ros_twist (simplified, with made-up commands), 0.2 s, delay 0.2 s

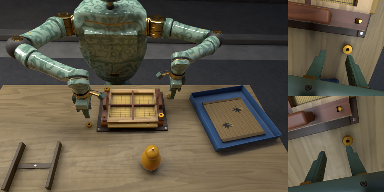R 501 -98 76, 0 0 -100, 100 -2 0, 40. L 388 311 75, 0 -1 -100, -100 9 0, 40. Base. Camera 1026 94 800, -65 7 -76, 5 100 5

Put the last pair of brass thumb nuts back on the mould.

right_twist: {linear: {x: 0.035, y: -0.001, z: -0.022}, angular: {x: 0.01, y: 0.00, z: 0.39}}
right_gripper: {position: 0.040}
left_twist: {linear: {x: -0.036, y: 0.000, z: -0.022}, angular: {x: 0.00, y: 0.00, z: 0.10}}
left_gripper: {position: 0.040}
cmd_vel: {linear: {x: 0.000, y: 0.000}, angular: {z: 0.00}}
